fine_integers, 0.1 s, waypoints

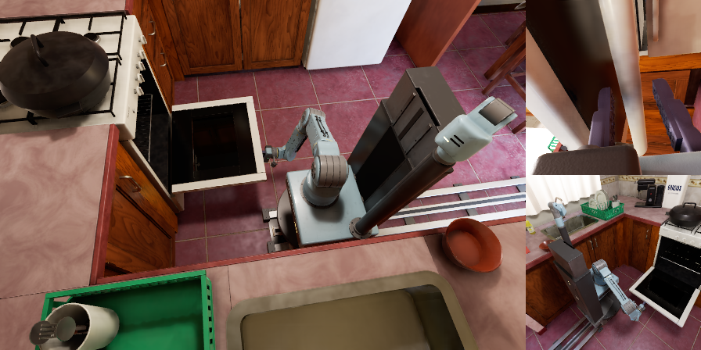R 278 -386 293, 98 -1 21, 21 0 -98, 36. Camera 394 437 1626, -9 -45 -89, -99 15 2
27775,-38591,29321,-10541,10583,-13061,3570

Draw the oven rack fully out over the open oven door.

22966,-38709,29461,-10515,10536,-13004,3569
